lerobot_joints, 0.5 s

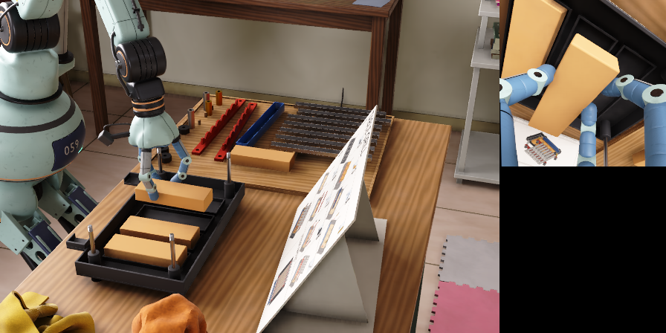R joints 33 28 97 10 38 -133, 444 -301 874, 13 -7 -99, -4 100 -8, 44, tips 0 -39 147, 17 19 143, -17 19 143. Torso joints 211. Base. Camera 1011 -1388 1585, -29 82 -48, 94 33 -1
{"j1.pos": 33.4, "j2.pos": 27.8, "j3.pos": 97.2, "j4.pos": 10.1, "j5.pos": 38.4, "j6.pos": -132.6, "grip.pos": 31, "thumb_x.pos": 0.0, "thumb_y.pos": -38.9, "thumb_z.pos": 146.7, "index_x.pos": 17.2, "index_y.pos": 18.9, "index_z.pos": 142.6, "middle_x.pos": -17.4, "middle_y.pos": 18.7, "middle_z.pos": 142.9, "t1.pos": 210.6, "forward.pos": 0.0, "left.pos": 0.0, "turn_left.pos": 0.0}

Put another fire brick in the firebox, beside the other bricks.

{"j1.pos": 33.5, "j2.pos": 28.4, "j3.pos": 97.7, "j4.pos": 10.1, "j5.pos": 37.1, "j6.pos": -132.8, "grip.pos": 21, "thumb_x.pos": 0.0, "thumb_y.pos": -15.4, "thumb_z.pos": 139.0, "index_x.pos": 10.0, "index_y.pos": 4.1, "index_z.pos": 137.6, "middle_x.pos": -9.5, "middle_y.pos": 4.8, "middle_z.pos": 137.9, "t1.pos": 210.7, "forward.pos": -0.2, "left.pos": 0.0, "turn_left.pos": 0.0}
